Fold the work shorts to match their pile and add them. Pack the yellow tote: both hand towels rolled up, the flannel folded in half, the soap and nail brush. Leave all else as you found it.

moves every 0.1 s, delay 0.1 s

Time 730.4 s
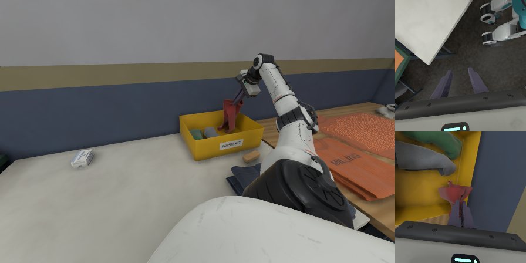C528 R553562450479578559474437573007e572547345 L399563186490598515590515460051e424538116 E434529

R496479509507500502500
R495484513508500503500
R494490516509500503500
R495492518509500503500
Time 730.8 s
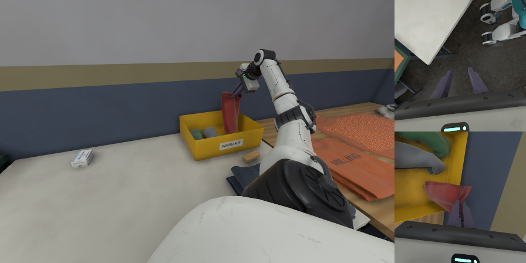C528 R551555454476570567476429566007e571546345 L399563186491598515590515460051e424538116 E434529

R494492518510500504500
R494492518510500504500
R495493517510500504500
R495497514508500503500
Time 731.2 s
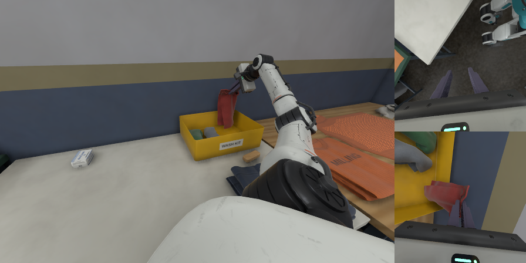C528 R548551462473559576480419556007e571547345 L399563186490598515590515460051e424538116 E434529

R496502510505501502500
R497504508503500501500
R497504508503500501500
R496505509504500501500
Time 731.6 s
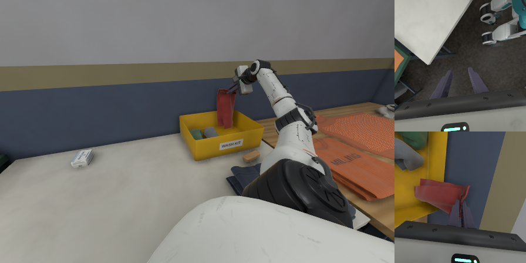C528 R547552467472553580482415550007e571548345 L399563186490598515590515459051e424538116 E434529

R497505509504500501500
R498505508503500501500
R497504508503500501500
hold
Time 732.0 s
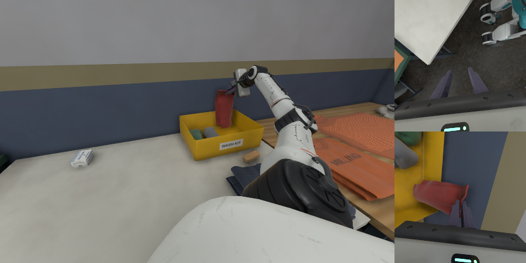C528 R545554471471549583484413546007e571548345 L399563186490598515590515459051e424538116 E434529

R500500501501500501500
hold
R500500500
hold
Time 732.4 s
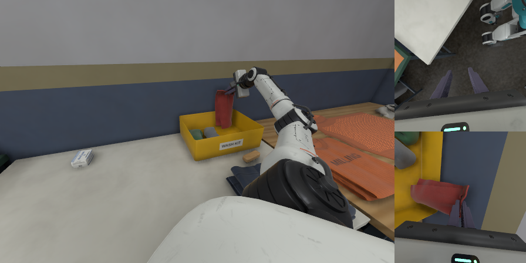C528 R545555471471547583485412545007e571548345 L399563186490598515590515460051e424538116 E434529

hold
hold
hold
hold
